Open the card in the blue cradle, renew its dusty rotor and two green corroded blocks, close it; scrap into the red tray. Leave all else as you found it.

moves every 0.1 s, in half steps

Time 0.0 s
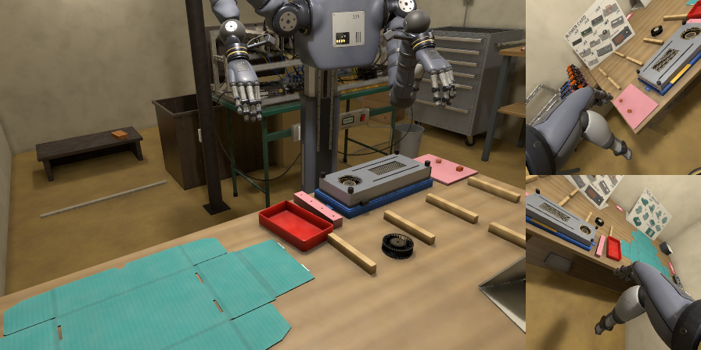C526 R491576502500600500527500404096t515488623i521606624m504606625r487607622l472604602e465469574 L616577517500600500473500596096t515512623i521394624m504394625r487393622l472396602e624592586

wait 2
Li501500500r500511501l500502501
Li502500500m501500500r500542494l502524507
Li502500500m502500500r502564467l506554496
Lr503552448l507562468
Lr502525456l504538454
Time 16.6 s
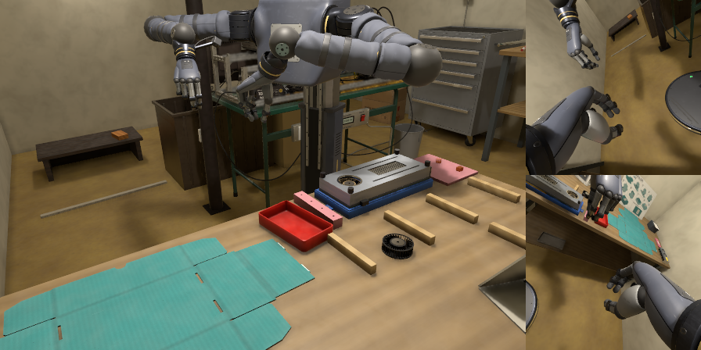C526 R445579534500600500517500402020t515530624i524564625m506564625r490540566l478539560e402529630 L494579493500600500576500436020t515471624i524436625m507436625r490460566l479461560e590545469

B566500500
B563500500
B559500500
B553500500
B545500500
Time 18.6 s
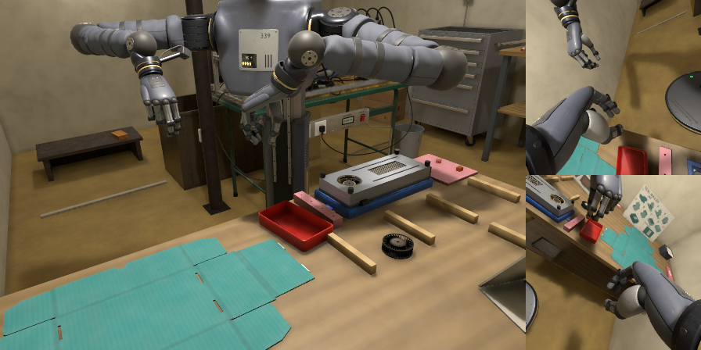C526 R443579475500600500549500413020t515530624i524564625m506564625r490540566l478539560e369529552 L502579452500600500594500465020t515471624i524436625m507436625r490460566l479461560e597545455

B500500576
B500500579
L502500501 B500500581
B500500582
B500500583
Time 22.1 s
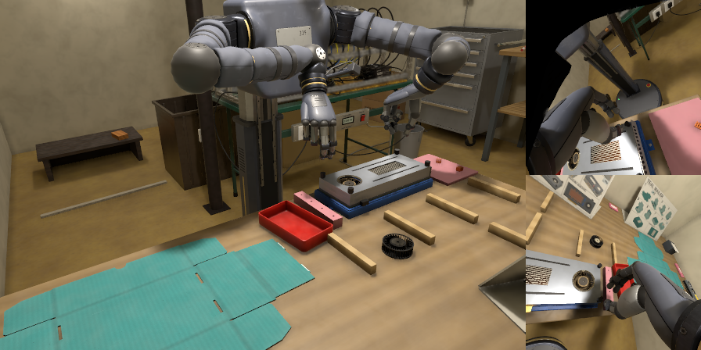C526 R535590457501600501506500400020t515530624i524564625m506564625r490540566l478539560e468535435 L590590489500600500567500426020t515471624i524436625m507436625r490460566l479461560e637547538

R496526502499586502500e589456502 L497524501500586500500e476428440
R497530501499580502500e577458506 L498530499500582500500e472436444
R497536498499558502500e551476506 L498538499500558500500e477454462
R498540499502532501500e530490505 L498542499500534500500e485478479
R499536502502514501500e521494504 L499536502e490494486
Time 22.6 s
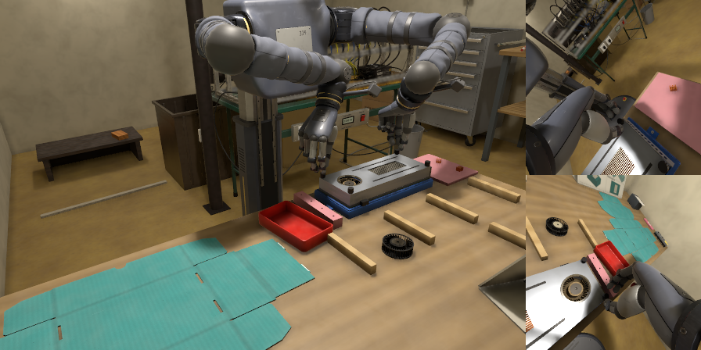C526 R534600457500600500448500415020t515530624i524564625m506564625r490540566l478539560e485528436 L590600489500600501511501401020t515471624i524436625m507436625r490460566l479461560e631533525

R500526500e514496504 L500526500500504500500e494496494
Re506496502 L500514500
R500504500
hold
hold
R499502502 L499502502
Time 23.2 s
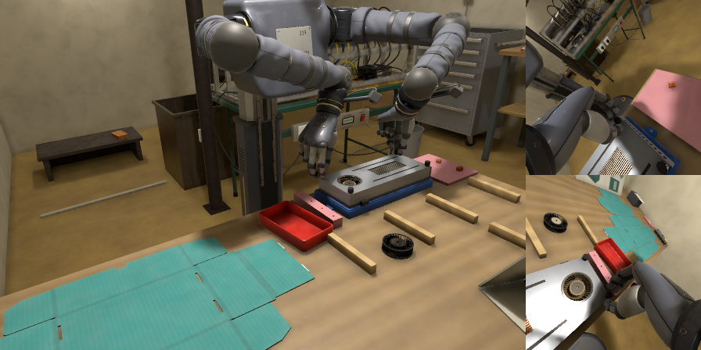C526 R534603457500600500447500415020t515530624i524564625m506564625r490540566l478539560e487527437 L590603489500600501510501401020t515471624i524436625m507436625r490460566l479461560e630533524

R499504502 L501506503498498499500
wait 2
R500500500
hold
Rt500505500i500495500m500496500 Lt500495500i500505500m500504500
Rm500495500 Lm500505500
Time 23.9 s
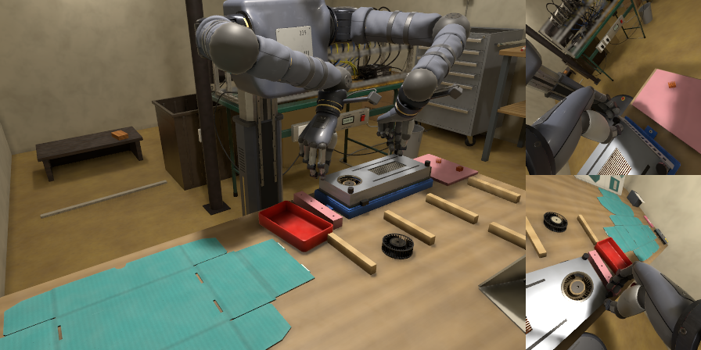C526 R534603457500600500447500415018t515530624i524563626m506564625r490540566l478539560e487527437 L590604489500600500511500401019t515470624i524437626m507436625r490460566l479461560e630533525

Rt500505500i500494500m500495500 Lt500495500i500506500
Rt500505500i500494500m500495500 Lt500495500i500506500m500505500
Rt500500499i500494500m500495500 Lt500495500i500506500m500505500
Rt500499500i500494500m500495500 L499500502t499500500i500506500m500505500
Ri500499500m500495500 Lt500498499i500503499m500501499
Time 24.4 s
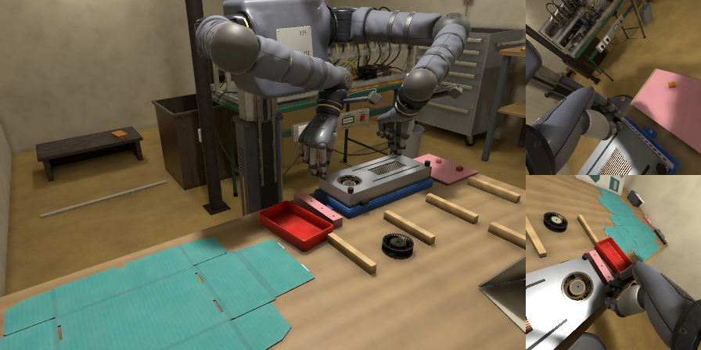C526 R534603457500600500447500415007t515533624i525556627m506555626r490540566l478539560e487527437 L590603489500600500511500401006t515466625i524446626m507444626r490460566l479461560e630533525

Rt500502500i499497499m500499500 Lt500489497i499504498m499503498r500499499l500500499
Rt501510497i498494497m500497497r500500498l500500499 Lt502480493i498506496m499506496r500500497l501500497
Rt502516495i498490496m500494496r500500497l501500497 Lt501482494i498506497m499506497
R501500503500492500500 L499500502500494500500i498507497m500506497r500500497
R499500502498456499500i498491497r500500497l501501497 L499498502500458500500t502482493i498508497m500507497r500500497l501500497
R500498500499418497500r500500497l501501497e461468494 L499498502499418502500t502480492i498509497m500508496e532508539
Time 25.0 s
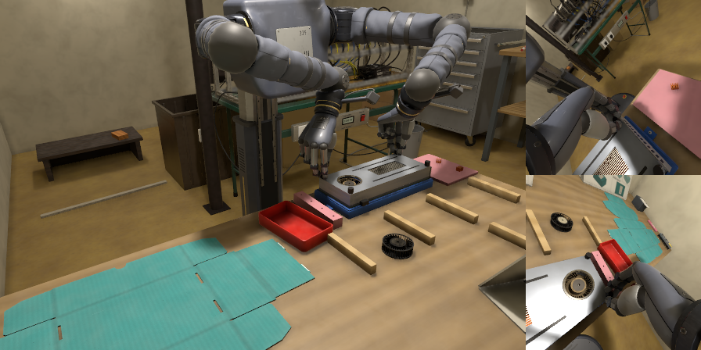C526 R534604457500600500459500409003t515535624i525554626m506553624r490540563l479539557e486526436 L590604489501600500524500403003t515463624i523446625m506444625r490460562l479461556e632534526

R500498500501400498500t502515495i497491497 L499500502499400502500t502482493i498508497m500508497r500500497
R502500501500398500500t502517494i497489496m499493497r500500497l500500498e427460496 L499500502500398500500t502481493i498509497m499508496r500499497l500500498e542506569
R501500503500398500500t503519493i497488495m499492496l500500498 L499500502500398500500i498509496m499509496l500500498
R500500504502398501500t503520493r500501497l500500498e376506504 L497500501499398502500t502479492i498510496r500499498l500499498e536498582
R501500503500396500500i496487495m500491496r500501497l500501498 L498498499499398502500t501486495i499507497m500506497r500499498
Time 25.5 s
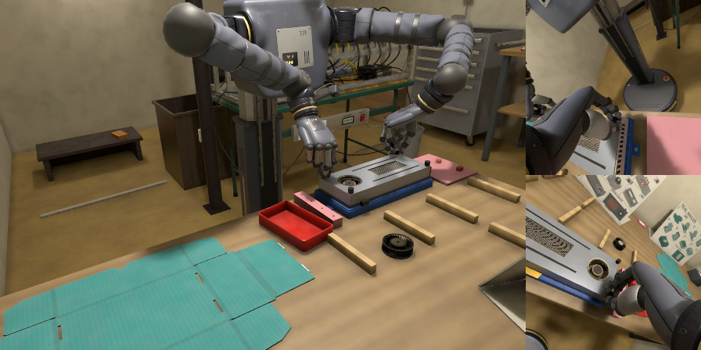C526 R534604457500600500542500409002t514536624i525554626m506553625r490540559l479540553e463519436 L590604489501600500589499455003t515463624i524446625m506444625r490459558l479461553e642535545

R501500503501396498500l500501498 L498498499500396500500t501484494m500506497l500499499
R501500503501396498500 L500500500500396500500t501485495i498506498r499499499l500499499e524482582
R501500506503402499500i497485494r500501499l500501499 L500500500497402501500t501483493i497507497m500506497r499499499
R501500506501428498500 L498498499497428501500t502481493i497508497m500508497l500499499e510474544
R502500504501456498500 L498498499499456502500t502479492i497510496m500509496r500499499l500499499
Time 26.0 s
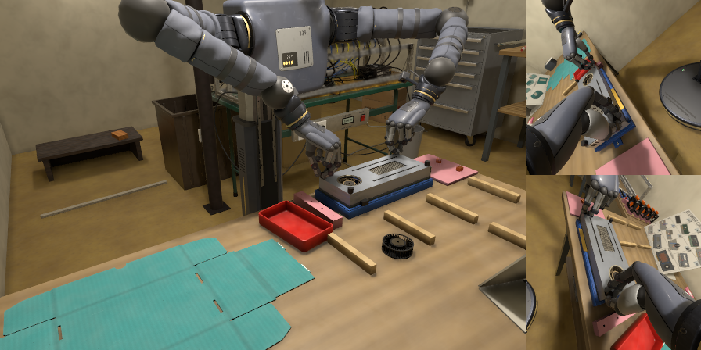C526 R534604457500600499599500483001t515536624i526554626m506552625r490542557l478542551e447510441 L590604489501600500588499548003t515463624i524446625m506444625r490458556l478459551e648531564

R501500506503468499500t502520492i495487495m499493496r499501499e519464503 L499500497500468500500r500499499
R500500504502470501500e515478502 L501500498500470500500i498509496
R500500504500470500500e509490501 L501498498500472500500e500484507
R500500504500470500500e506496499 L501500498500472500500
R501500503502472501500e504500498 L499500497500470500500
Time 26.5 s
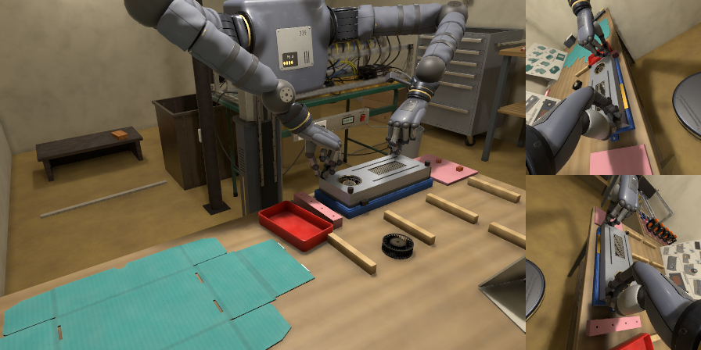C526 R534604457500600499599500512001t515537624i524555627m505552625r490542556l478542551e450505441 L590604489500600500571500570003t515463624i524447625m507444625r490457556l478458551e648527567

R501500503502472501500e504510498 L500500500500470500500e502486501
R502500504500470500500 L500500500500470500500
R501500503500468500500 L498500499501470498500
R501498503500468500500e473562495 L500500500501470498500
R501498503500468500500 L500500500500470500500
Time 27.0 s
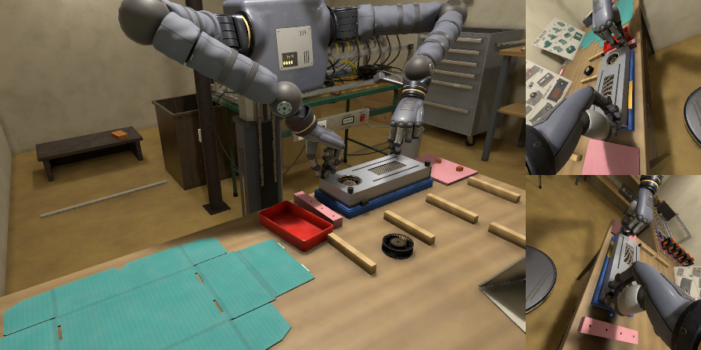C526 R534604457500600500592500539002t515536624i524555626m505552624r490542556l478542551e446514440 L590604489500600500549500587003t515463624i524447625m507444625r490457556l478458551e648527569

R500498504500468500500t501518493i497488495m500494497r500501500e490548496 L500500500500470500500
R501498503500462500500t501519492i497487494m500493496e496554495 L500500500502462501500t504479492
R501498503502442501500t501519493i498488495 L500500500502442501500
R499498502500422500500t501521492i497487495 L500500500500422500500e496536473
R500498504500410500500t501518493i497488495m500494496 L500500500500408500500
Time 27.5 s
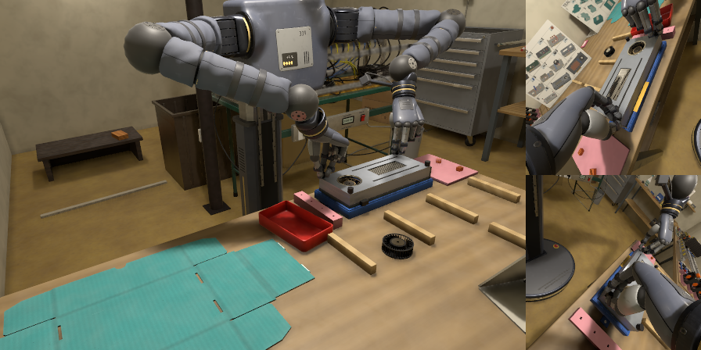C526 R534604457500600500570500571001t515536624i525554626m505552624r490543556l478542551e448526438 L589604489500600501512499599003t515463624i524447625m507444625r490457556l478458551e648534567

R500498504500402500500t502518494i497489496 L500500500500400500500
R498498503500396500500t502518493m500493496 L501500498500396500500e472540402
R499498502500394500500t502521492i496488495 L501500498501396498500
R499498502499396502500e593498495 L500500500501396498500e454540397
R499498502499396502500 L500500500503396499500e450512400
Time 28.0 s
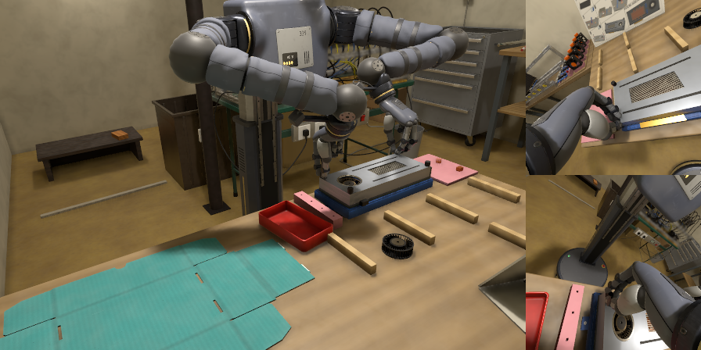C526 R535604457501600500475500597001t515536624i524554626m505551624r490543556l478542551e471530435 L589604489499600500421500561003t515463624i524447625m507444625r490457556l478458551e640545543

R499498502499396502500m500493496e583484503 L500500500502396501500e451472402
R499498502498400499500e575478509 L499500502503398499500e453452413
R499498502498432499500 L501498503501430498500e468462446
R499498502499472502500 L501498503501472498500
hold
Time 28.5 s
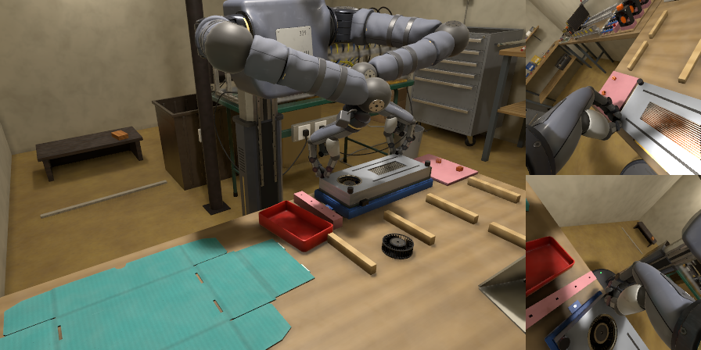C526 R535604457500600501419500559001t517536624i523555626m505551624r490543556l478542551e486527436 L589604489500600499400500496003t515463624i524447625m507444625r490457556l478458551e631538526

hold
Rt500513496i499492497m500496498 Lt502487495i498505498m499506497
R497496501498504499500t500502500i500499500m500499500 L501496503502504501500t500498500i500501500m500501500e499482497
R497492501498516499500t500499500i500501500m500501500 L501494503502516501500t500501500i500499500m500499500
R499492502497534501500t500498500i500503500m500503500 L501492503500532500500t500502500i500498500m500497500
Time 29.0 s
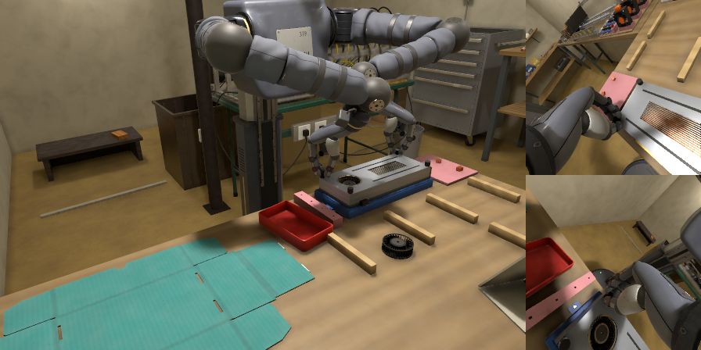C526 R535603457500600501422500562004t517534625i524556627m505552625r490543556l478542551e485527436 L589603489499600500400499501006t515465625i524445625m507443625r490457556l478458551e631536526

R499494502499564502500t500497499i500504499m500504499e461498494 L501494503500562500500t500503500i500497500m500496500
R499498502500590500500t500495500i499508500m500508500r500499501l500499501 L499498502500592500500t500505500i500493500m500494500r500501502l500501501
R498500499498604499500t499493500i499508500m500509501r500500503l500500503e418504495 L499498502500604500500t500506499i500492499r500503503e544454568
R498500499500606500500t499497500m501508501r500498506l500499504 L499500502500606500500t500503499i500494500r500500505l501502505
R500498500500606500500t499500500i500502499r500499503l501497504e407496505 L500498500500606500500r500501504l501501504e546466600
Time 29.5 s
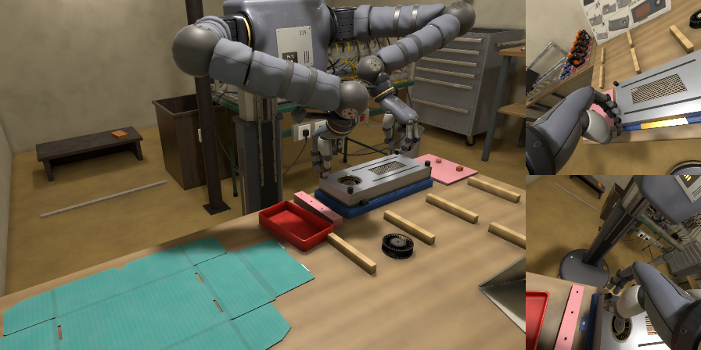C526 R534603457499600500481500598019t516528625i523564626m505561625r490543558l478541553e467528435 L590602489500600500424499565018t515471624i524438625m507437625r490459558l478459552e640526541

R500500500500606500500r500497504l501498505 L500498500500606500500r500500506l501502504e536468601
R500500500498606499500r500498504l500500503 L501500503500606500500i499500500r500501505l501502503e527462595
R500500500498604499500l500501503 L501500503499604502500l501501503
R500498500499592497500l501500502e435476520 L500500500499594502500r500500502e500450540
R498500499501580498500i500499500r500501501l501500501 L498500499499582502500
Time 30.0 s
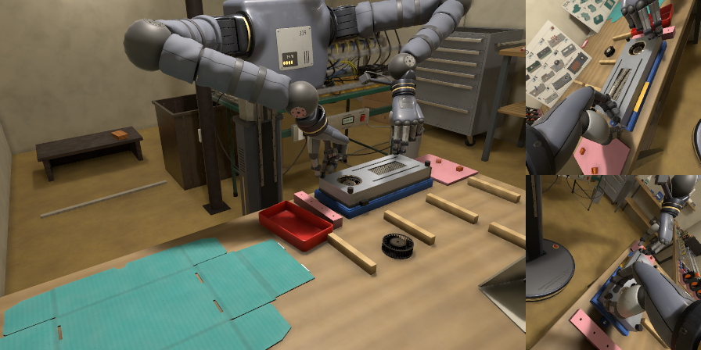C526 R534602457500600500576501565020t515529625i523565625m506564625r490539565l478540559e446523439 L589603490501600501520499598020t515471624i523436625m507436625r490460565l479462558e646515561

R498500499500570500500r500501501l501499501 L501498498501570503500l500499501
R500500500500552500500e493462507 L504498498499550502500e473434468
R500500500500534500500 L504498498500534500500e488474485
R501500503500528500500e495492504 L502500501500528500500e499500494
R501498503500528500500e486510503 L501498498498528499500e505514503
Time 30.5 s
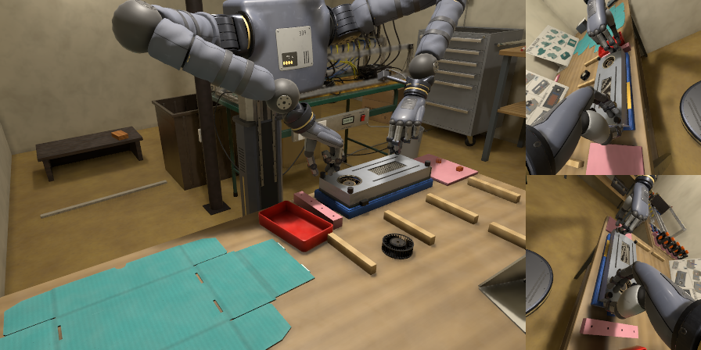C526 R534602457500600500597500525020t515529625i523564625m506564625r490540566l479539560e442516441 L590602489500600501561499580020t515471624i523436625m507436625r490460566l479461559e641503556

R500500500500528500500 L498500499500528500500
R498500499500526500500 L497500501502528501500
R500500500500528500500 L500500500500528500500e519558522
R500502500502536501500 L502500501500536500500e517566518
R500500500499552502500 L499500502500552500500e514578509
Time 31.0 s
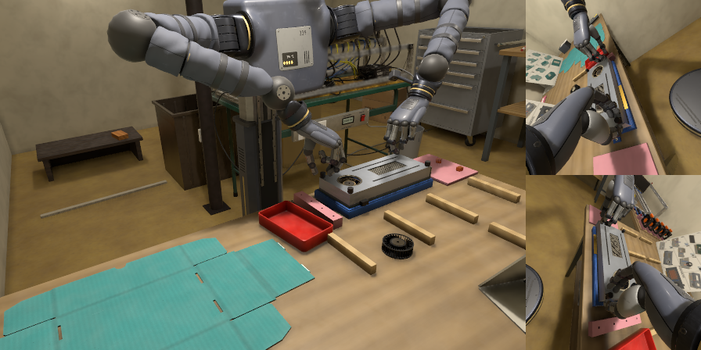C526 R534602457500600501600500498020t515529625i523564625m506564625r490540566l479539560e439521441 L590602489501600501580499560020t515471624i523436625m507436625r490460566l479461559e646516561

R500500500499566502500 L499500502499566502500e505580492
R501500498500578500500 L500500500500576500500
R501500498500592500500 L501500498500590500500
R501500498498602499500 L501500498500602500500
R501500498498606499500e604538474 L500502500500606500500e466512412
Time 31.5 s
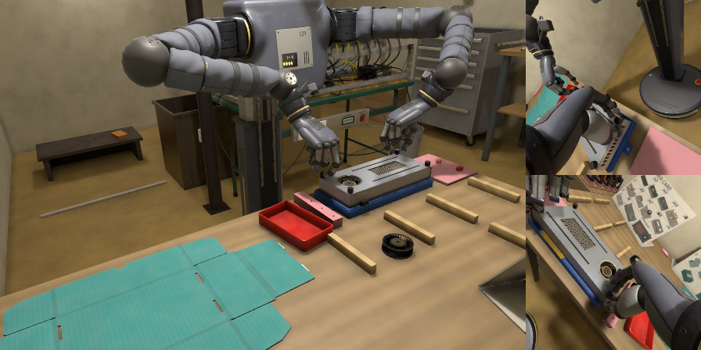C526 R534602457500600500570500429020t515529625i523564625m506564625r490540566l479539560e447533438 L590602489500600500599500487020t515471624i523436625m507436625r490460566l479461559e644530550

R500500500499606502500 L500500500500606500500
R502500501499606502500e619538488 L500500500501606498500e458498414
R501502503501606503500e619512495 L500502500499606497500e454492419
R499502502501606503500e614474499 L500500500499608497500e452478427
R499502502500592504500e593460502 L502502501501594498500
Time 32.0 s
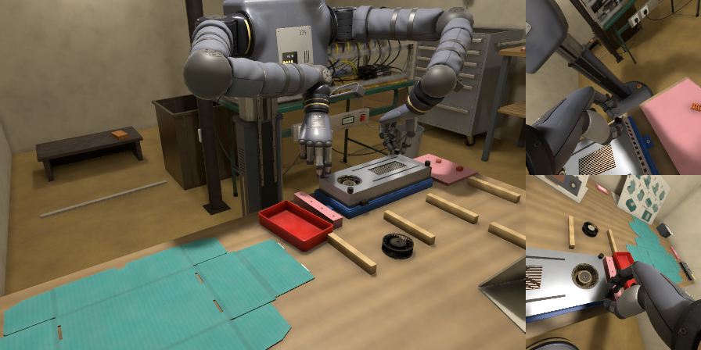C526 R534603457501600500478501402020t515529625i523564625m506564625r490540566l479539560e477538435 L589602489499600499543500410020t515471624i523436625m507436625r490460566l479461559e633529529

R499504502500566504500e562464504 L502506501501566498500
R500506500499540502500e537476505 L502508501501538498500
L500504500500516500500
R499502502502504501500
hold
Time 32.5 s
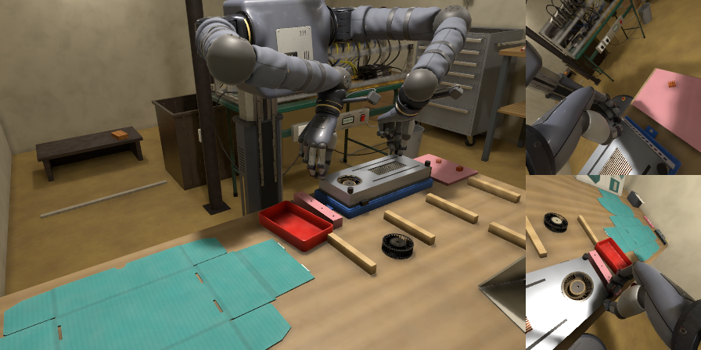C526 R534604457500600500447500415020t515529625i523564625m506564625r490540566l479539560e486533436 L590604489499600500511500401020t515471624i523436625m507436625r490460566l479461559e629528523

hold
Rt500506500i500496500m500496500 Lt500496500i500504500m499505500
hold
Ri500495500m500496500 Li500504500m500505500
Rt500505500i500495500m500495500 Lt500497500i500505500m500505500
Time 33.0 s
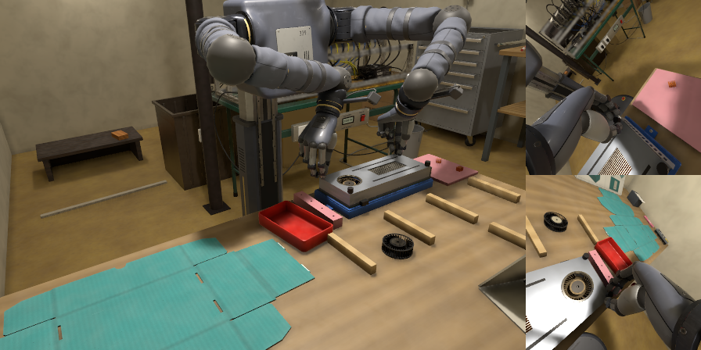C526 R534604457500600500447500415010t515534625i523559625m506560625r490540566l479539560e486533436 L590604489499600500511500401011t515467624i523440625m506441625r490460566l479461559e629528523

Rt500500499i500495500 Lm500505500
Ri500495500m500495500 Lt499497500i500505500m500505500
Rt500500499i500500499m500495500 Lt500502500i500505500m500503500
Ri500501499m500495500 Li500504500m500500499
Ri500497499m500500499 Lt500495499i500502499m500503498
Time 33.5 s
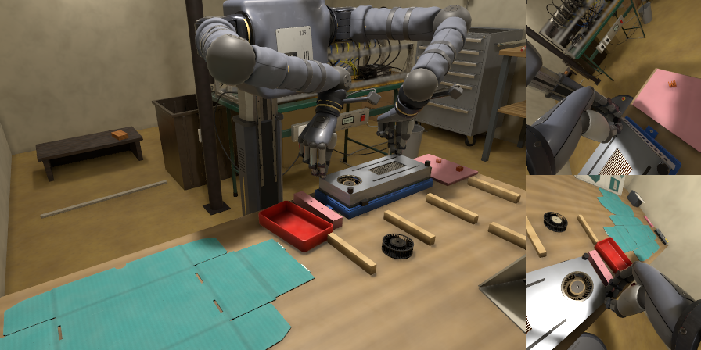C526 R534604457500600500447500415007t515533624i524558625m506554626r490540566l479539560e486533436 L589603489500600500511500401008t515468624i524445626m506445626r490460566l479461559e629528523

Rt500506499i499494499m500499499r500500499l500500499 Lt501490498i499503498m500505498r500500497l500500498
Rt501509498i499493499m500498498r500500497l500500497
Rm500497498l501500497 Li499504498m499505498r500500497l501500497
R502500501500480500500t501509497i499493498m500496498r500500497e503476499 L500500500498480499500i499505498r500500497
R500500500500440500500m500497499r500500497l501501497e485448498 L499500502498440499500l501499498
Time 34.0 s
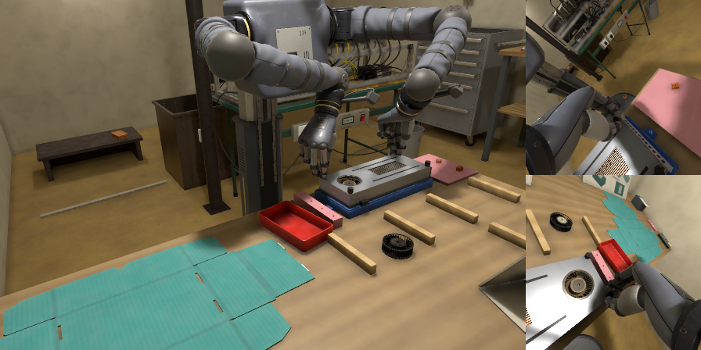C526 R534604457500600500458500409004t515535624i524555626m506553624r490540562l479539557e486531436 L589604489500600499522499403004t515465624i524445625m506447625r490460562l479461556e630529524

R500500500501410498500 L501500503500410500500t500493498r500500497l500500498
R500500500501400498500r500500497l500500498 L502500501502400501500e541506559
R500498500500398500500t501510497i498493498m500497499r500501497l500500498 L500500500500396500500t501491497m500504498r500500497l500500498
R502500501500396500500t501511496i498492497m500496498l500500498 L502500501500396500500t502489497i498505498m500505498l500499498e543498577
R502500504501396498500t501512496r500501498l500501498e378500510 L501500503499398502500t502491497m500504498r500499498l500499498
